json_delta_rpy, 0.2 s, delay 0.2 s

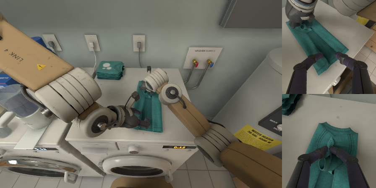R 579 -9 38, 63 11 -76, 18 -98 0, 1, tips 0 -9 146, 0 8 145. L 355 13 93, 51 -46 -73, -67 -75 1, 30, tips 0 23 146, 0 -23 147. Base. Head 3 46. Camera 106 5 478, 69 4 -72, 5 -100 0

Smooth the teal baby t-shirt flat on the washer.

{"right": {"position": {"x": 2.3, "y": 3.7, "z": 0.3}}}
